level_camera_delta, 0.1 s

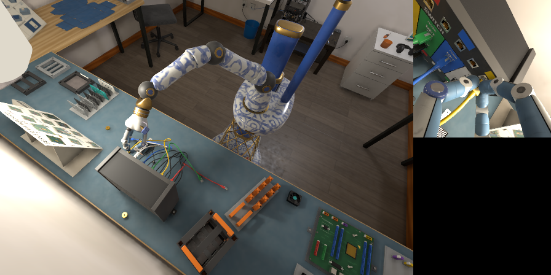R -272 713 368, -32 64 -70, -94 -29 16, 5, tips 0 -13 146, 3 2 141, -12 7 146. Base. Camera 953, 6 85 52, 100 -7 0

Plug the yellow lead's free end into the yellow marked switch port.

R499500500500500500495t500506497i498499499m509494495 B500500500
